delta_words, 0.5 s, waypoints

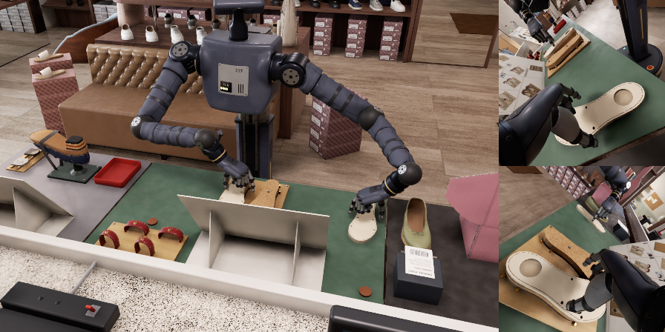R -47 908 1248, 4 100 -2, 97 -4 -25, 56, tips 16 -1 124, 14 95 125, 7 44 67, -10 41 58, -22 41 54. L 386 951 1149, -1 100 0, 96 1 -27, 60, tips 15 4 125, 15 -98 125, 6 -44 74, -10 -40 66, -22 -39 59. Camera 988, -1 55 84, 100 1 0

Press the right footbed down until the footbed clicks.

R right 25 down 20 near 17 cw 1 tipright 3 open 1t500499500i500501500m500500507r500500505l500499505 L near 1 ccw 1 tipright 1t500500500m500500500r500500500l501500500
